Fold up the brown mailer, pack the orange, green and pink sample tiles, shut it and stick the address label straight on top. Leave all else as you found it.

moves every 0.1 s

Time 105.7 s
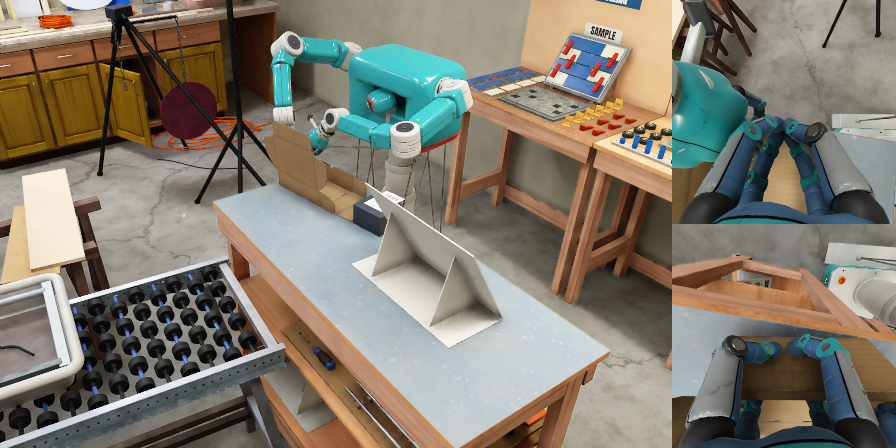C532 R453754749508599491600492500012t500488618i513500621m500513617r488500619e450657811 L467738758446578531516473595001t500507625i509500625m500493625r492500625e551695694

Lt500493497i491500496m500509495r510500495
Lm500509495
L499501499t500493497
R501508501 L499505498
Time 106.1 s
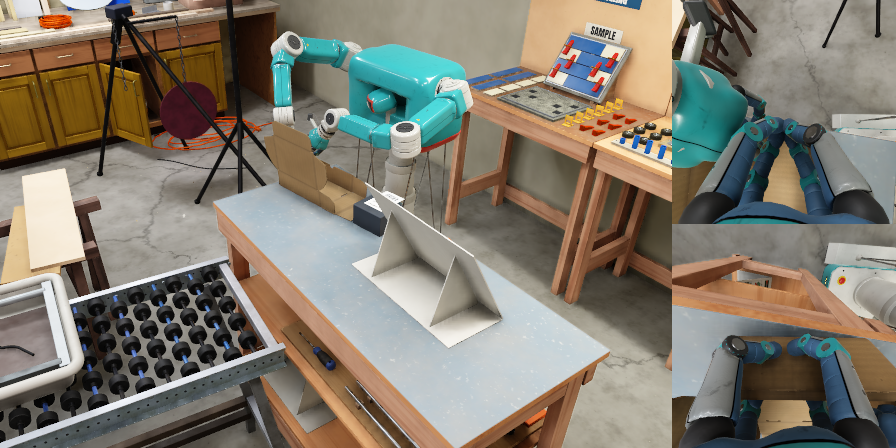C532 R453754749508599491600492500012t500488618i513500621m500513617r488500619e450657811 L467739758446578531516473595000t500506625i508500625m500494624r492500625e551695694

L499509498i492500496
R501509502 L499510499t500494497m500508496r508500496
R501509501 L499513498i493500496
R501510501 L499516498t500494496
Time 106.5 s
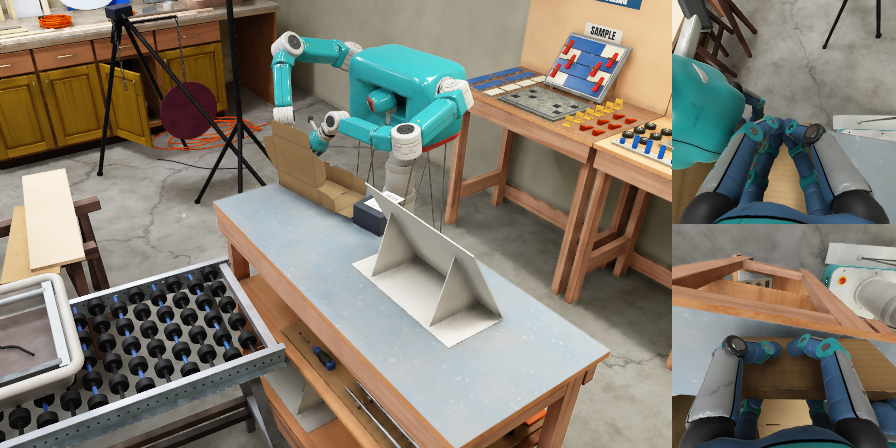C532 R453754749508599491600492499012t500488618i513500620m500513617r488500619e450657811 L467741758445577532517473595000t500506625i508500624m500493625r495500623e551697694

L499517498499500498500t500494496i492500496
L499516498t500491494i488500493m500512493r509500495
Lt500479485i472500479m500529478r524500481
Lt500469474i461500461m500540460r536500464
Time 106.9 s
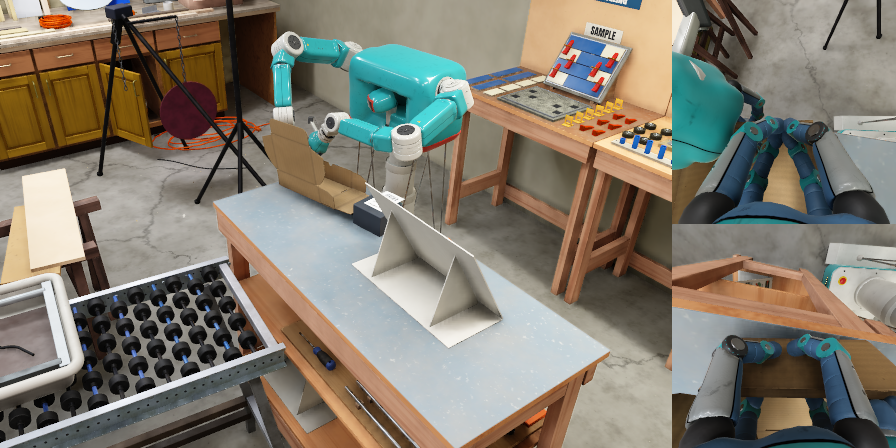C532 R453754749508599491600492499012t500487618i513500620m500513617r488500619e450657811 L467741758444577532517473595001t500507624i506500624m500493624r496500622e551697694

Lt500466471i460500457m500542455r538500459
Rt500510494i475500483m500486492r520500486 L501510496t500468473i463500460m500540458r537500462
Rt500512493i473500482m500484491r522500485 L504498493t500484487i479500481m500524479r520500482e503493496
Ri473500481r522500484 L508488488t500510498i509500497m500495496r491500498e506484492
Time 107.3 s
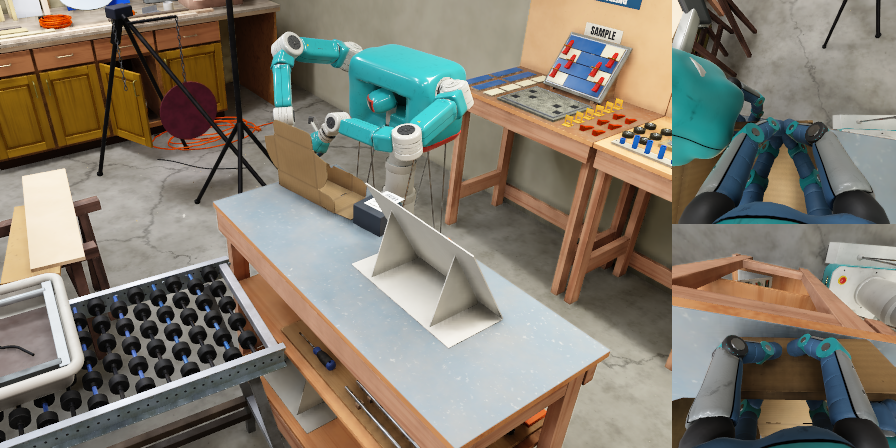C532 R453754749508599491600492500012t500488618i513500620m500513617r488500619e450657811 L468741757446578532516473595000t500506623i505500623m500494624r496500622e552696694

Rm500484490 L513480483t500525500i524500500m500477499r475500501e515484486
L520480477499500498500t500522501i524500502m500477501r475500503e521484483
L526484468497500493500t500516501r480500503
L529486462495499488500m500490501
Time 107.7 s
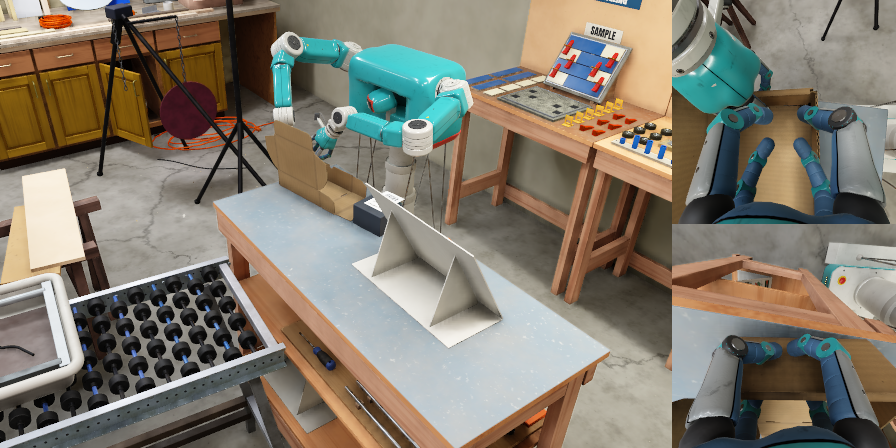C532 R453754749508599491600492500012t500488618i513500620m500513617r488500619e450657811 L477734747449581530515474595041t500528623i526500623m500474623r474500623e560689687

L530487460495499486500
L530488460495499486500
L530488461495499487500
R501509502499500498500 L530487460495499486500
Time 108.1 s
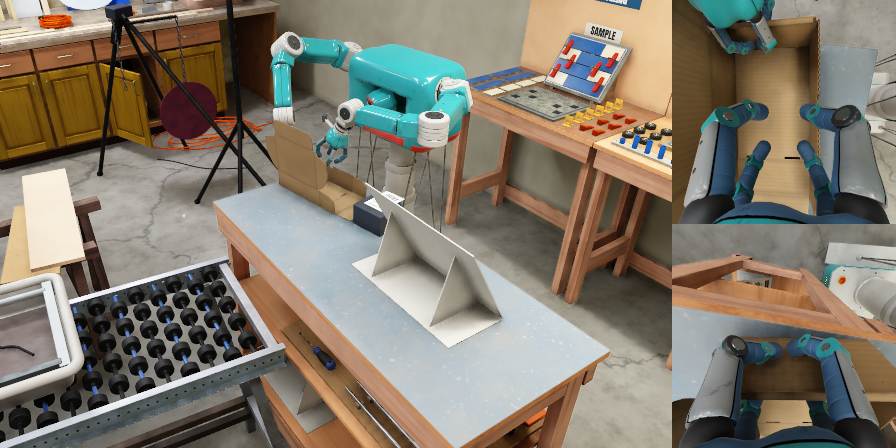C532 R453754749508599491600492500012t500488618i513500620m500513617r488500619e450657811 L491729730466591523509479597046t500530623i529500623m500470623r471500623e571679681

R500509502497500497500 L530488461495499486500
R500509503496500495500 L532490466495499487500
R500509503495500494500 L539494479495499490500
R500509502495500494500 L540498493497499493500
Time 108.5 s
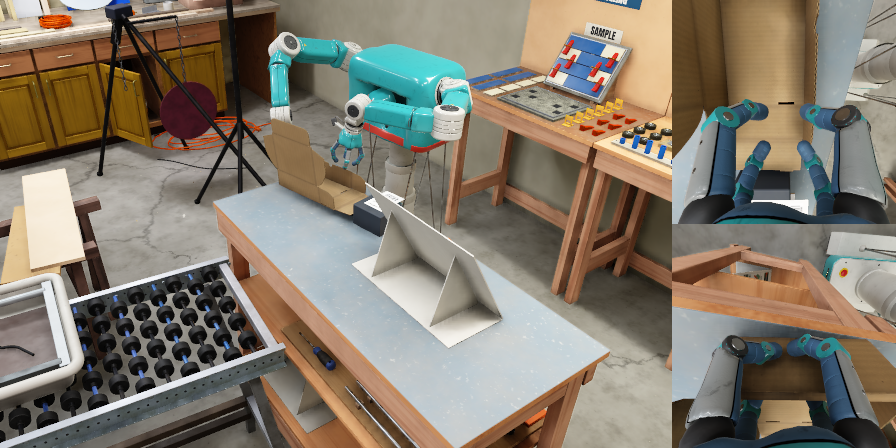C532 R453754749513598486599487500012t500488618i513500620m500513617r488500619e447658815 L506725716483597516504485599046t500530623i530500623m500470623r470500623e581673679

L533501504499499496500
L521502508
L509502505
hold
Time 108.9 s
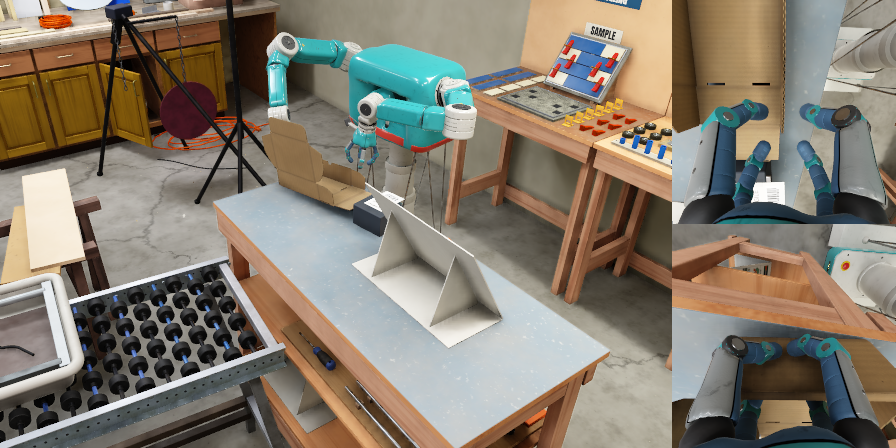C532 R452754749516597483599484500012t500488618i513500620m500513617r488500619e445659816 L516725718486598514503486599046t500530623i530500623m500470623r470500623e587672677

hold
L504515495502501502500
L507532491505501504500e520516496
L506540490
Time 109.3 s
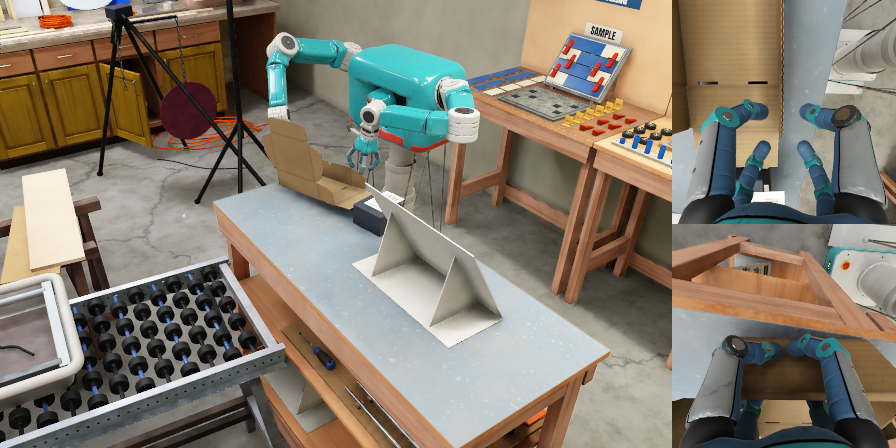C532 R452754749516597483599484500012t500488618i513500620m500513617r488500619e445659816 L518732717483597518504483598046t500530623i530500623m500470623r470500623e592676676

L501537491502500502500
L492522487
L485506482
L478499484
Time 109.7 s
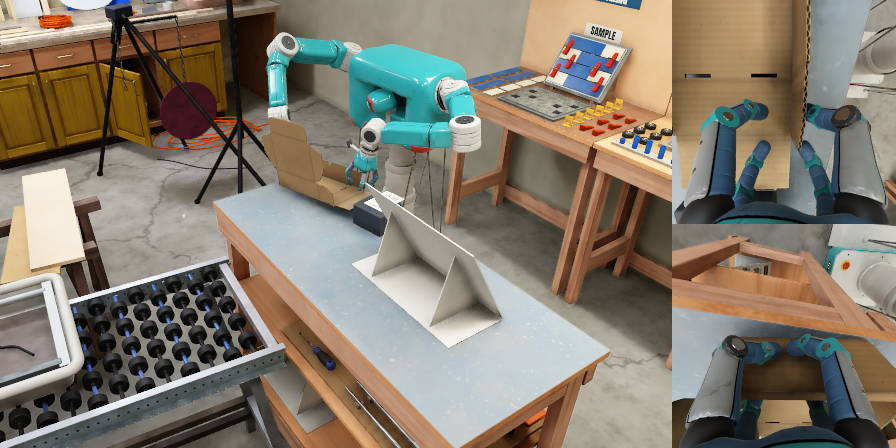C532 R452754749516597483599484500012t500488618i513500620m500513617r488500619e445659816 L515743711482596519504481598047t500530623i530500623m500470623r470500623e592682676

L473498489
L470499498
L471499506500500499500
L475499514502499497500t500499500
